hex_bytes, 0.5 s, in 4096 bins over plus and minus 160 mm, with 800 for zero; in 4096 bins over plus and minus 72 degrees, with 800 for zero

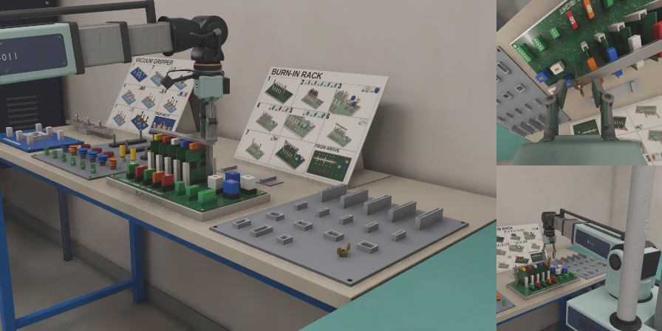R -90 249 1267, 0 100 0, -30 0 95, 44. Base. Camera 390, 0 25 97, 100 0 0

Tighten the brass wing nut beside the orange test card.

800800800800800800FFB800800800
